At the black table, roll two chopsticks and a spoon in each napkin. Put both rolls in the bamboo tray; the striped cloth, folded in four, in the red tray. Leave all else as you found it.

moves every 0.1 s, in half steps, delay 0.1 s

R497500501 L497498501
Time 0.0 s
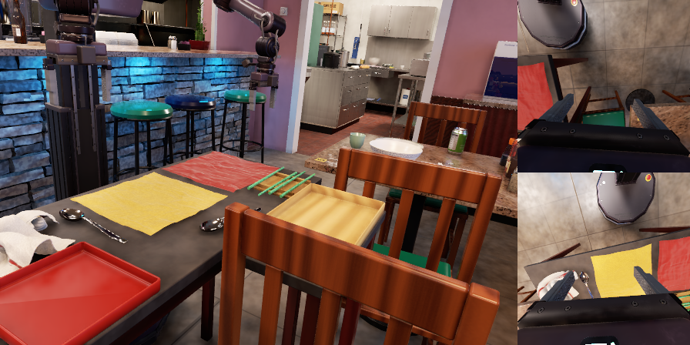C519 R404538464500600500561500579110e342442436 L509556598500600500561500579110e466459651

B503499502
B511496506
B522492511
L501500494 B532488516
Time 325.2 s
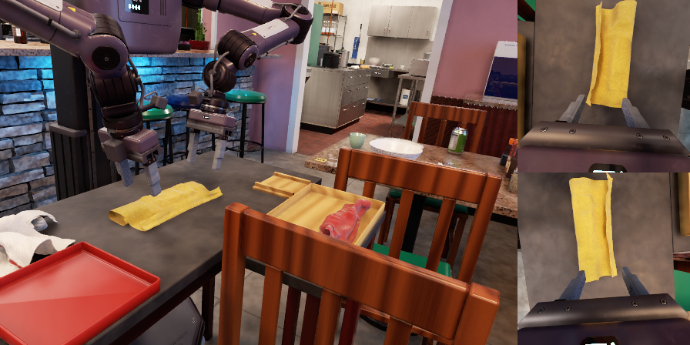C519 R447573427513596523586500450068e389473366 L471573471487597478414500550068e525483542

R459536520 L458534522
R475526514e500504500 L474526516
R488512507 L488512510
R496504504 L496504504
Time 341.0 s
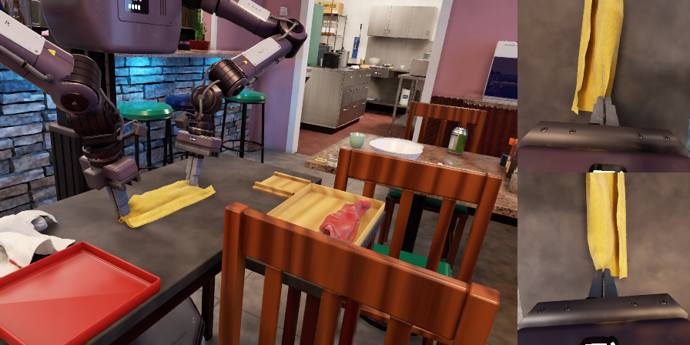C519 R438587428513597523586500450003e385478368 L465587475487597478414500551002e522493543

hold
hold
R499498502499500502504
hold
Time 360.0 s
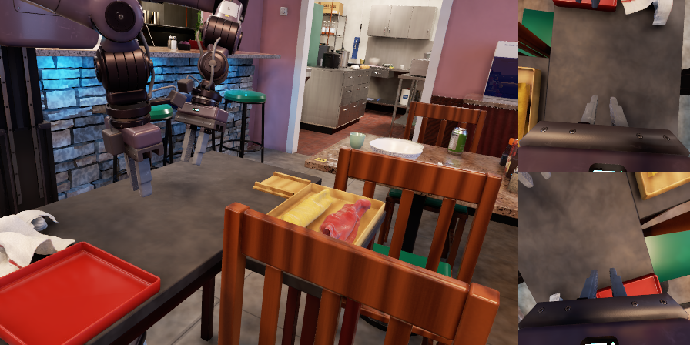C519 R454565405505599513567506426022e389471364 L465565450483594470414500550022e478475541

R478502482495524511500 L431504473493500505500
R479502483495524511500 L431504473492500503500
R479504483495524511500 L432504471492500503500
R479504483493522510500e511490505 L431504473494500504500
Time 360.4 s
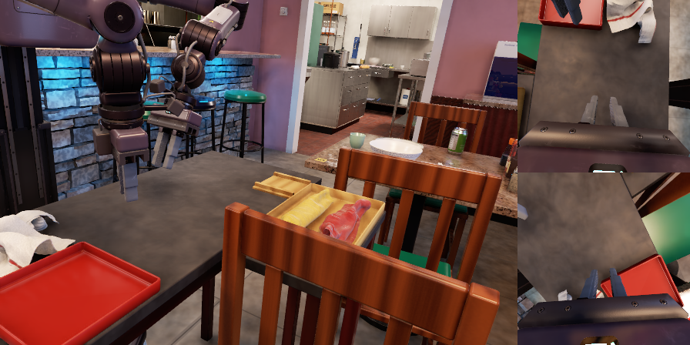C519 R450566402500600509553508416022e388471364 L452566445480592465414500550022e478478539

R478502482493522510500e513480506 L433504473494500504500e501518471
R479500483495524511500e513478506 L434504472494500504500e500518469
R479502483495524511500e513480509 L433506469493500505500e499520466
R478504480495524511500e514482507 L433510469493500505500
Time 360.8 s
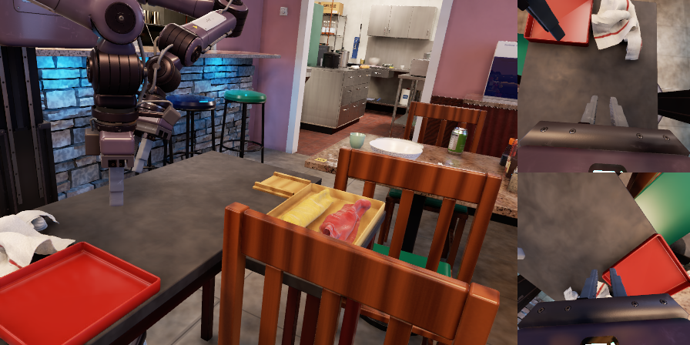C519 R446566398493600505537507407022e390468364 L437568438477589461414500550022e478482533

R478502482495524511500e512480508 L439514465492500503500
R479502483495522511500 L443518463492500503500
R479502483493522510500e511494505 L443518463494500504500
R477502484493524510500e510488507 L443518463494500504500
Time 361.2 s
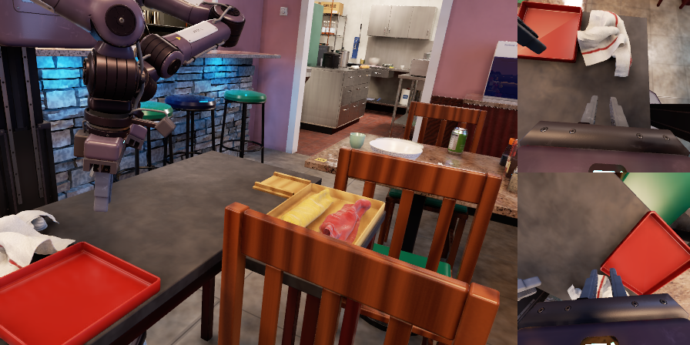C519 R441567393485599503519506402022e392464365 L424571430474586456414500550022e477489525

R478502485495524511500e510494507 L443518463494500504500
R479502483495522511500 L443518463494500504500
R482500487495520511500 L448516465494500504500
R483500489496518509500 L459514471495500502500
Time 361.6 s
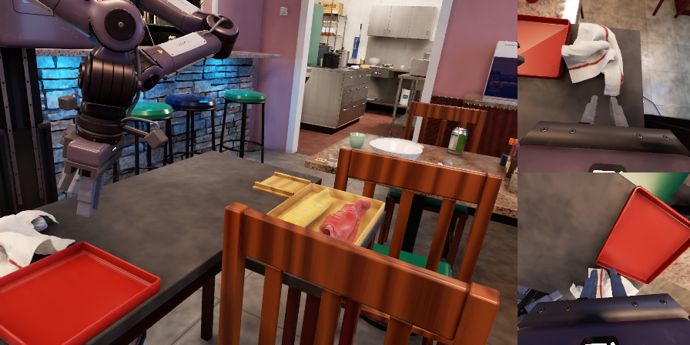C519 R437568389478597502501502400022e393463366 L411576422472584453414500550022e473496515

R489500495497512505500 L470510483495500502500
R493500496498506504500e509496504 L486504493
Re511492505 L496500500
hold
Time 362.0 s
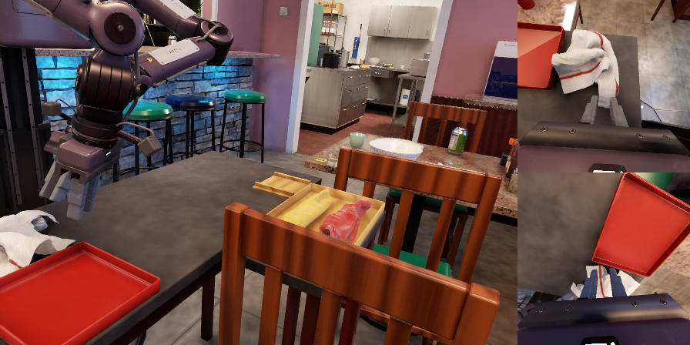C519 R435568388474596502493500400022e393463367 L406578418471582451414500550022e471500511

hold
hold
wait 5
L499500502
L499502502
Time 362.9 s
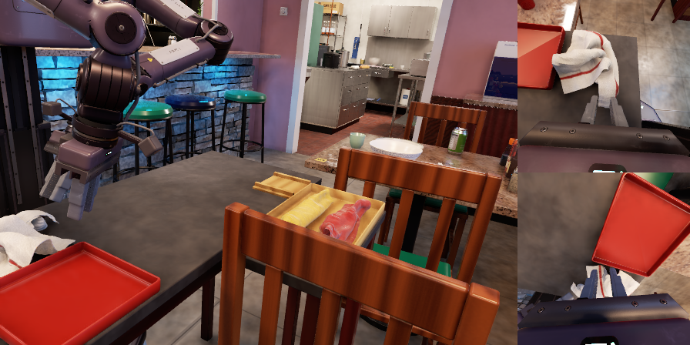C519 R435568388474597502493500400022e393463367 L406577418471582450414500550022e471500511

L496506503501500498500
L495512502
L494516499503500499500
L494516499
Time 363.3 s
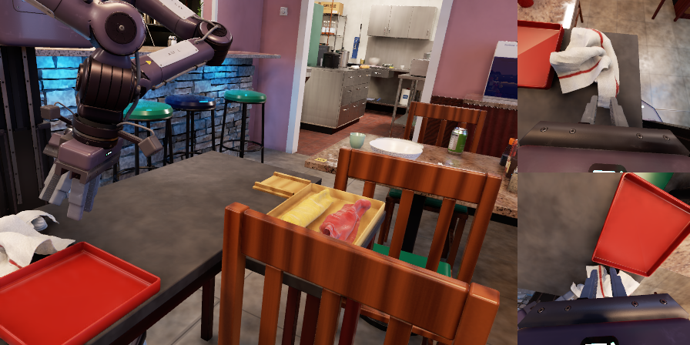C519 R435568388474596502493500400022e393463367 L406580418472582451414500550022e470501510

L494518499503500499500
L493518501
L495516502501500498500
L497516501
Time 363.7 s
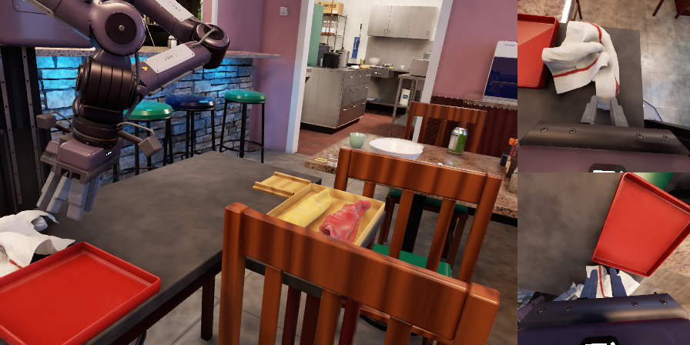C519 R435568388474596502493500400022e393463367 L404584417472584453414500550022e468502508

L499518502
L500518504
L500516504
L500514504
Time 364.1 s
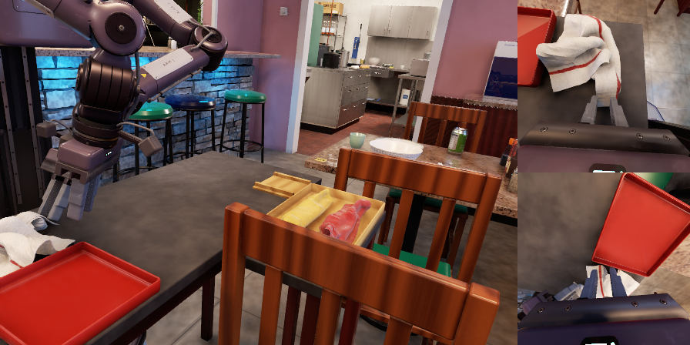C519 R435568388474596502493500400022e393463367 L404588418473584453414500550022e467504507

L499508502
L499502502
L499500502
hold
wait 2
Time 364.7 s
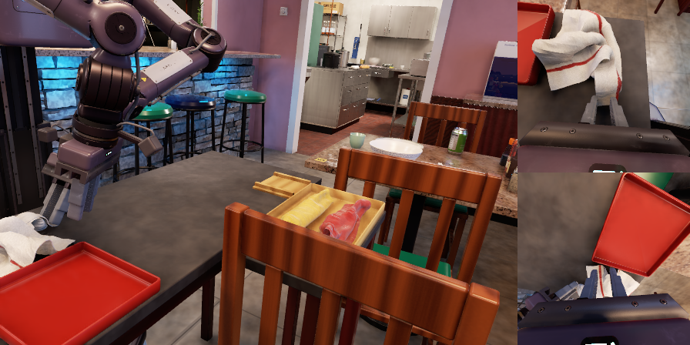C519 R435568388474596502493500400022e393463367 L404590418473584453414500550022e467505508

L499500502
L499502502
L499504502
L499504502
L498506504
hold
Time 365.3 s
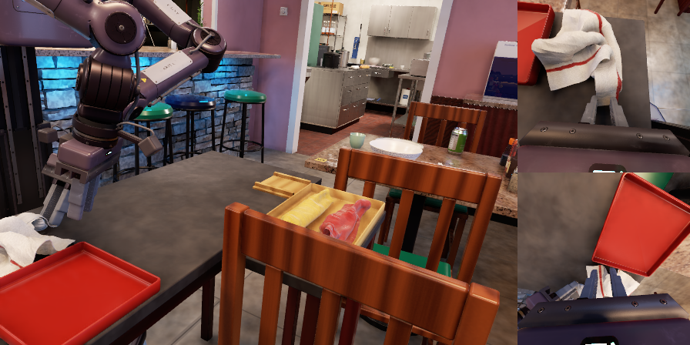C519 R435568388474596502493500400022e393463367 L405590418473584452414500550022e467505508

hold
hold
L499506502503500499493
hold
L498504504
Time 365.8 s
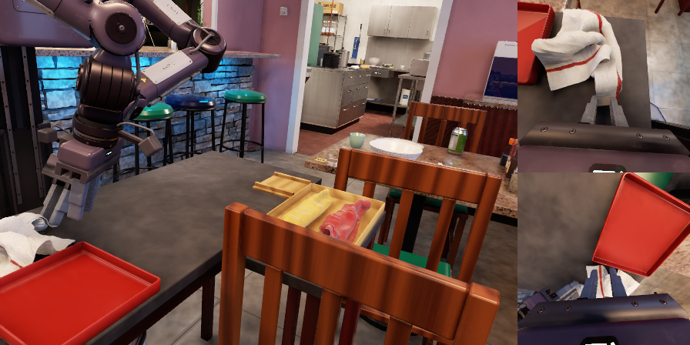C519 R435568388474596502493500400022e394463367 L404590418473584453414501550022e467505507

hold
L498504504502500501494
hold
L498506504500500500497
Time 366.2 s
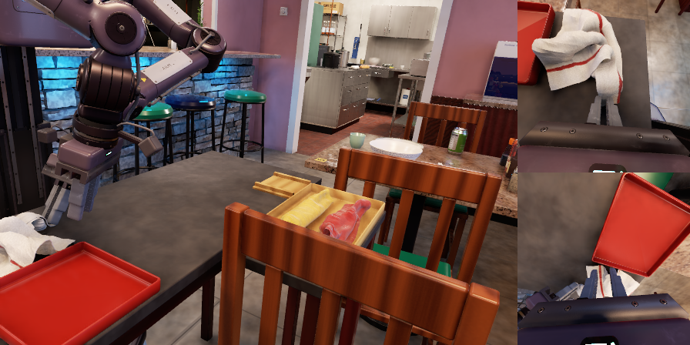C519 R435568388474596502493500400022e394463367 L405590418473584453413500550009e467505507

hold
L497504505502500501497
hold
hold
